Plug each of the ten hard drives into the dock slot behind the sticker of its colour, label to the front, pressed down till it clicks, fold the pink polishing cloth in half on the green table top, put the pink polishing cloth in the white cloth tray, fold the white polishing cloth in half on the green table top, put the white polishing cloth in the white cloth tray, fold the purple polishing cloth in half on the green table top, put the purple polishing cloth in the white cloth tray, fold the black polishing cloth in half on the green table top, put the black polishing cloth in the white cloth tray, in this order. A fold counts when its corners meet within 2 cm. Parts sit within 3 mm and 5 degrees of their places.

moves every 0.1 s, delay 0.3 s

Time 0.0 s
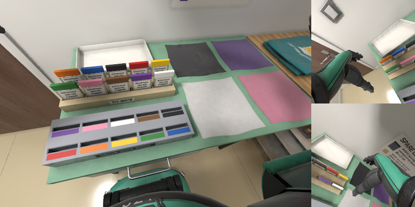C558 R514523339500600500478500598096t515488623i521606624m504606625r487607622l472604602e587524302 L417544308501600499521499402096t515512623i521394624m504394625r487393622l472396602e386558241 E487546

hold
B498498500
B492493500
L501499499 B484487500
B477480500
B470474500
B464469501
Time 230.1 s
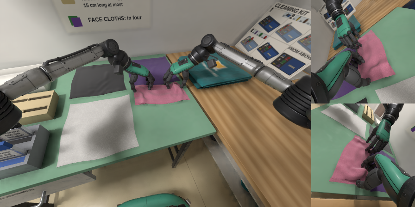C551 R531604361498600495400498498035t516527623i521575625m504579625r487579622l472580610e591553293 L493604355503600496405502470044t515481624i521425625m504420624r487422622l472420609e424549281 E490538

R500500500t499488502i500504501m500500501r500502500l500502500 L500500500t500501501i500501500r500505500l500505500
Rt499487502i500505501l500503500 L500500500t499507502i500498501m500501500r501500500l500499500
R499500500t500492501i500501500m500498500r500500499l501500500 L501500500t499511502i500495501m500499501r500496500l500496500
Rt500495501r500499500 Lt499511502i500495501r500496500l500496500
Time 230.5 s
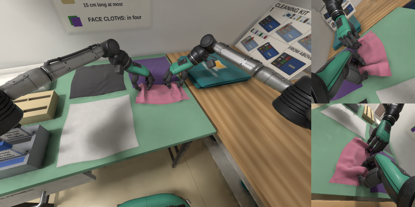C551 R530604361498600495400498498033t515527623i521573625m504576625r487575622l472577610e591553293 L493604355504600496405503470024t516468622i521431624m504427624r487430622l472428609e424549281 E490538

R499500500500500501500t500500501r500496500l500497500 L501500500500500499500t500506501i500498501m500500501r500499500l500499500
Rt500505500i500498500r500495500l500495500
R499501500t501512498i500495500m500498500 L501501501t500498500r500504500l500503500
Rt501519495i500491499m500495499r500497500l500496500 L502501501t501493499i500502499m500501500r500506500l500506500
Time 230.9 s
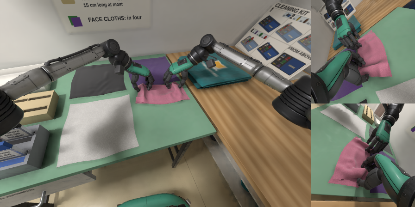C551 R530604361497600495400497498039t515520624i521574625m504574625r487574622l473576610e591553293 L494604355504600496405503470037t515479624i521426625m504427625r488426622l472424609e425549281 E490538

Rt501521494i500489498m500493499r500497500l500497500 Lt501487498i500505499m500502500
R499500500t501512497m500494499r500496500l500496500 Lt501482496i500507498m500503499
Ri500495499m500495499r500496500l500496499 Lt502479494i500511498m500505499r500502500l500502500
Rt500500501i500498500m500496500r500495500l500495499 Li500509498m500506499r500502500l500502500
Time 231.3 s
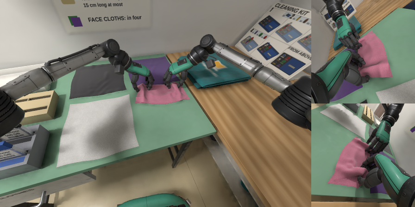C551 R529604361497600495400497498014t516538620i521565624m504570624r487569622l472571610e591553293 L494604355505600496405503470029t515473624i521429625m504429625r488431622l472429609e425549281 E490538

R500499500500500501500i500498500 L500500500501500499500t501488496i500508499m500507499r500503500l500503500
Rm500498500r500497500l500497500 Lt500494498m500505499r500504500l500504500
Rt500504499i500496499m500497499r500497500 Lt500494498i499506498m500505499r500504500l500504500
R500500500500500501500t500504499l500498500 Lt500495499i499506499r500504500l500504500
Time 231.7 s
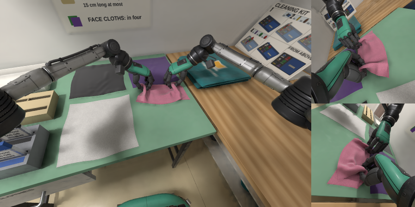C551 R529604361497600495400497498006t517542620i521562624m504565624r487564622l472566609e591553293 L494604355505600496405504470004t517455619i521439623m504434624r488433622l472431609e425549281 E490538

Rt501510496i500493498m500496499 L500500499500500499500t500492497i500508498m500504499r500503500l500503500
Rt501510496i499492498r500499500l500498500 Li500508498r500503500
Rt501513494i499489497m500495499r500499500 L499500500t501487494i500511496m500506499r500503500l500502500
R501500500500500501500t501514494i499487496m500495499r500498500
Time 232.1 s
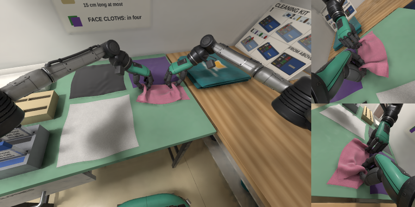C551 R529604361495600495400495498002t517545620i521561624m504562623r487561622l472563609e591553293 L494604355506600497405505470001t517455620i521439624m504438624r488438622l472437609e424550281 E490538

Rt502515493m500494498r500498500l500498500 L499500500500499499500t501485493i499513496m500507498l500502500
Ri500486495r500498500 Lt501484492r500502499
R501499500t502515493i500485495m501494498r500498500l500498500 Li499514495r500502499
R501499500500500501500i500484495m501493498 Lt502483492i500515495m501508498r500503500l500501500
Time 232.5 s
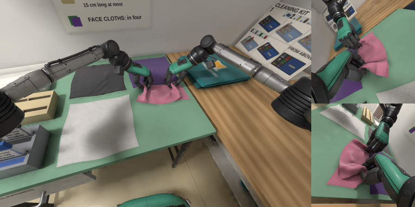C551 R529604361494600495400494498000t516547620i520562624m504560624r487559622l472561609e591554292 L495604355507600497405506470000t517454620i521439624m504439624r488440622l472439609e424550281 E490538

Rl500499500 L499500500500500500500
Rt502516492i499483494m500493498r500499500l500498500 Lm501508497l500502500
Rr500498500 Lt501482491i499516494m500509496r500503499
Rm500493497
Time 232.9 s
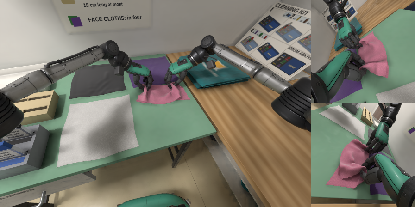C551 R529604361493600494400493498000t517547620i521562625m504560624r487557622l472559609e591554292 L495604355508600497405507470000t517454620i521439625m504439625r487441622l472440609e424550281 E490538

Rt501517491i499483494m500492497 Li498516494l500501500
hold
Rl500499500
Ri499482493r500499500
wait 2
R501495499501501500500 L499496499501500500500
R501490498502501500500 L500491498503499500500
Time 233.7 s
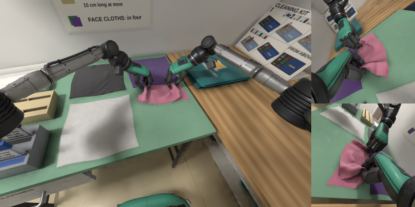C551 R529604361493600494400493498000t517548620i521562625m504559625r487555622l472557609e591554292 L495604355508600497405507470000t517454621i521439625m504439625r487444622l472443609e424550281 E490538

R501480496503501500500 L501481497503499500500
R501472495503500500500t501517491 L502473495503500501500t502482491
R501466493503500500500 L502466494503500501500e489481499
R501463491502501501500 L502463492503499501500
R501461491502501501500e513485494 L501462491502499500500
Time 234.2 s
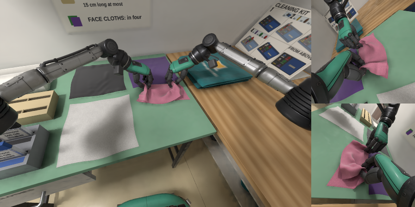C551 R529599360493600498400493499000t517548620i521562625m504558624r487554622l472557609e595552291 L495599354508600500405508470000t517454621i520439625m504440625r487444621l472443609e420548280 E490538

R500462491503501501500 L501462491502500500500t502481491i500517494
R497463491 L498462492502500500500
R493464493502501500500 L493464493502500500500r500501500l500501500
R484467497502500500500 L483468497502499500500m501509497
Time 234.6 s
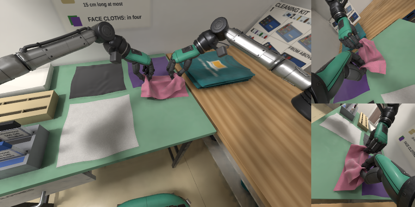C551 R529582356492600502400492499000t517548620i521562625m504558624r487554622l472557609e600546289 L495582351507600504405508470000t517454621i521439625m504440625r487444621l472443609e416540279 E490538

R476472501503500500500 L475473501503499501500t501481490
R469479505503501501500 L469479505503500501500i498518493r500501500e487490493
R466485508 L467485508e488493492
R468490509502501501500 L467490508502500500500m500509496
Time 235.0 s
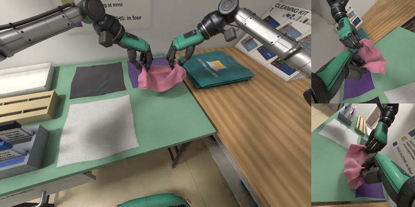C551 R524570355492600505400492500000t517548620i521562625m504558624r487554622l472556609e598543291 L491570350507599508405509469000t517453621i522439626m504440625r487445621l472443609e410535277 E490538

R471491508503501500500e481492510 L472492508503499500500
R479494505504501500500 L479494505503499501500
R487495503 L487495503502500501500
R495498501502500501500 L493498501
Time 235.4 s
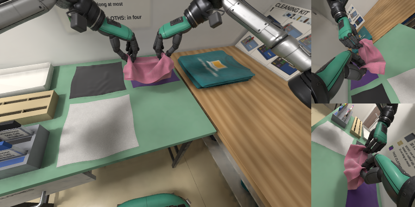C551 R511564358491599508400491501000t517548620i521561625m504558624r487554622l472556609e589540296 L478564353507599512405510470000t517453621i521439626m504440625r487446622l472443609e406533273 E490538

hold
L500500500
hold
hold
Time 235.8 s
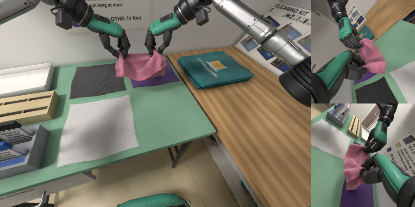C551 R506563360490599512400490501000t517548620i521561625m504558624r487554622l472556609e587539297 L473563355506599514405510470000t517453621i521439626m504440625r487446622l472444609e405533273 E490538

hold
hold
R500500500
hold
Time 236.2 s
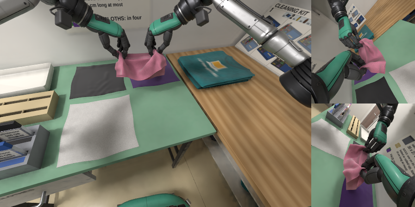C551 R506563360490599512400490501000t517548620i521561625m504558624r487554622l472556609e588540297 L473563355506599514405510470000t517453621i521439626m504440625r487446622l472443609e405533273 E490538

hold
hold
hold
B501504501
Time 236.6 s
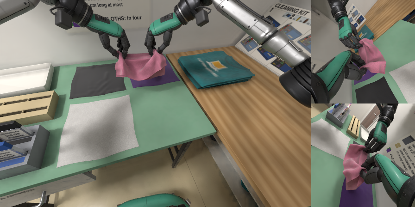C551 R506563360490599512400490501000t517548620i521561625m504558624r487554622l472556609e588540297 L473563355506599514405510470000t517453621i521439626m504440625r487446622l472443609e405533273 E490538

B502511503
B503521505
B505530508
B507538510
B508546512
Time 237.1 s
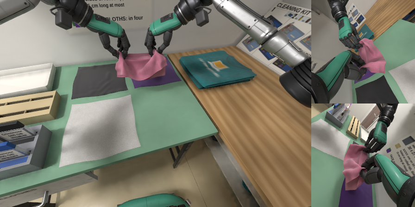C551 R506563360490599512401490501000t517548620i521561625m504558624r487554622l472556609e586540297 L473563355505599514405509470000t517453621i521439626m504440625r487446622l472443609e404533273 E490538

B508553514
B509559515
B510564517
Lt502480490 B511568518
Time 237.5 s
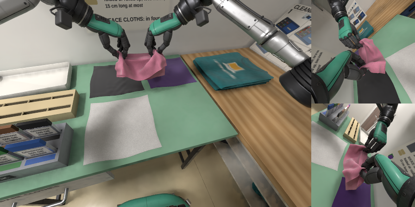C551 R506563360490599512401490501000t517548620i521561625m504558624r487554622l472556609e587540296 L473563355505599514405510470000t517453621i521439626m504440625r487446622l472443609e404533272 E490538

B511571519
Ll500501500 B512573519
B512573519
B511572519
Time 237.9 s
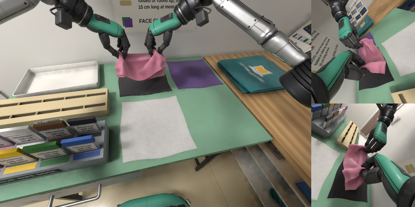C551 R506563360490599512400490501000t517548620i521561625m504558624r487554622l472556609e587540297 L473563355506599514405510470000t517453621i521438626m504440625r487446622l472443609e405533273 E490538

B511570518
B511567517
B510562516
B509556515
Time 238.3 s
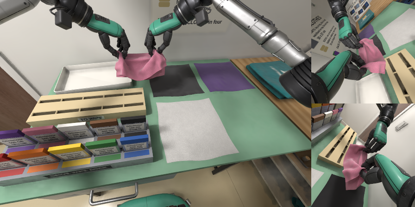C551 R506563360490599512400490501000t517548620i521561625m504557624r487554622l472556609e592540296 L473563355506599514405510470000t517453621i521438626m504440625r487446622l472444609e409533273 E490538

B508549513
B507542511
B505534509
B504525507
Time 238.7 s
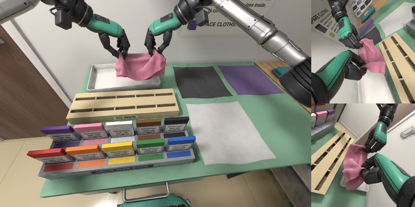C551 R506563360491599512400490501000t517548620i521561625m504557624r487554622l472556609e591540296 L473563355506599514405510470000t517453621i521438626m504440625r487446622l472444609e408533273 E490538

B503516504
hold
hold
hold
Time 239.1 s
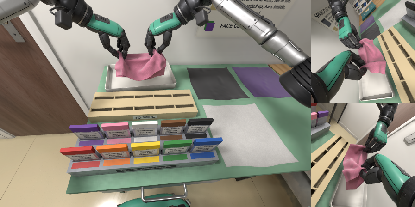C551 R506563360491599512400491501000t517548620i521561625m504557624r487554622l472556609e589540297 L473563355506599514405510470000t517453621i521438626m504440625r487446622l472444609e406533273 E490538

hold
hold
hold
hold
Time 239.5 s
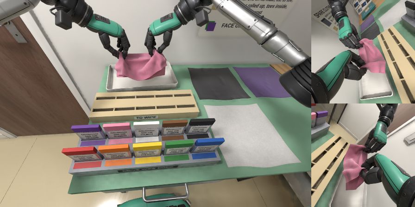C551 R506563360490599512400490501000t517548620i521561625m504557624r487554622l472556609e587540297 L473563355506599514405510470000t517453621i521438626m504440625r487446622l472444609e404533273 E490538

hold
hold
hold
hold
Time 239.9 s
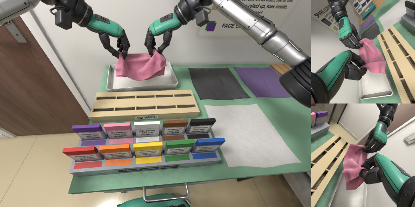C551 R506563360490599512400490501000t517548620i521561625m504557624r487554622l472556609e587540297 L473563355506599514405510470000t517453621i521438626m504440625r487446622l472444609e405533273 E490538

hold
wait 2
R501503499501500500500 L501503499501500500500
R503507498502500501500 L503508498502500500500
R506514496502501501500 L505514497502500500500
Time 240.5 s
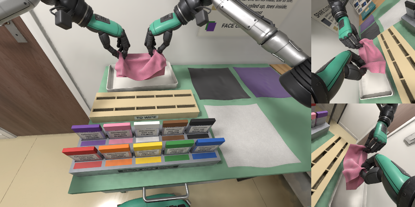C551 R506563360490599512400490501000t517548620i521561625m504557624r487554622l472556609e587540297 L473563355506599514405510470000t517453621i521438626m504440625r487446622l472444609e405533273 E490538

R508519496502501501500 L507519497502499500500
R508523497502500500500 L507523498502499500500
R507524500502500500500 L506524501503500500500
R504524505502501501500 L504523506503500500500
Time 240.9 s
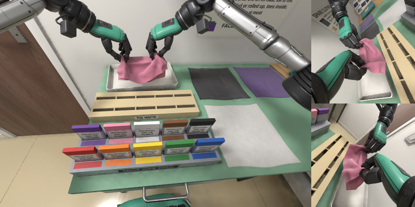C551 R509569359489598515401489501000t517548620i521561625m504557624r487554622l472556609e591543295 L475569354506598517405511469000t517453621i521438626m504440625r487446622l472444609e403536272 E490538

R503522510502501501500 L501522511
R500520515502500501500 L499520515502499500500
R498519517502500501500 L498518517503500500500
R497517519503501501500 L496517518503500501500e510505506
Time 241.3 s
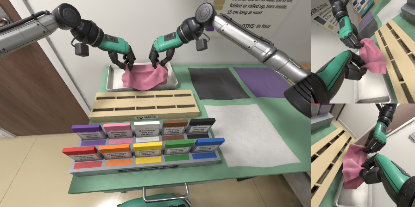C551 R510579362489598518401488502000t517548620i521561625m504557624r487554622l472556609e593547293 L477579357506598520405512470000t517453621i521438626m504440626r487446622l472444609e404540272 E490538

R498517518503501500500 L496517518503500501500e511504507
R497517518503500500500 L497516519503499500500
R497517519 L497516519503499500500
R497515520502501501500 L496515520
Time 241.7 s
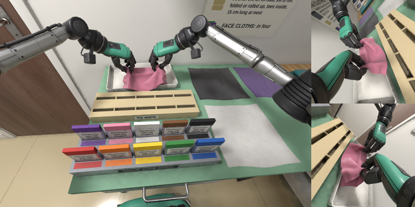C551 R509587369488597521401487502000t517548620i521561625m504557624r487554622l472556609e588550295 L476587365505597524405512470000t517453621i521438626m504440626r487446622l472444609e409543275 E490538

R497515520503501501500 L496515520503500500500
R497514520503501501500e483501506 L497514520503500500500
R497514521503501500500 L496513520503500500500
R497512521503501500500 L496513520503499501500
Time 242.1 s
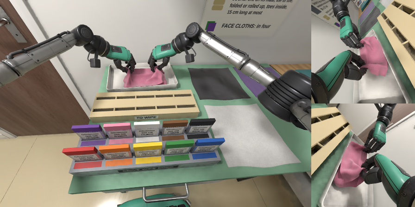C551 R508592377487596524401486502000t517548620i521561625m504557624r487554622l472556609e581553297 L475592372506596526406514470000t517453621i521438626m504440626r487446622l472444609e416547278 E490538

R497512519 L496512519503499501500
R498508515503501501500 L497508515
R499505510 L498505510502500500500
hold
